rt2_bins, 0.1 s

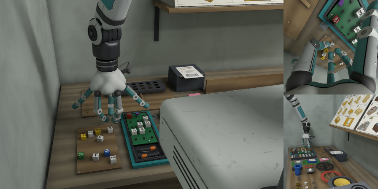R 529 243 880, -2 0 -100, -97 23 2, 23, tips 0 -19 147, 109 -35 132, 12 16 147, -11 16 146, -111 -36 131. Base. Camera -133 320 1289, 86 -23 -46, -25 -97 0

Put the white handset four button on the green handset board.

0 126 130 125 128 128 142 218 128 128 128 128 128 128 128 128 128 128 128 128 128 128 128 128 128 128
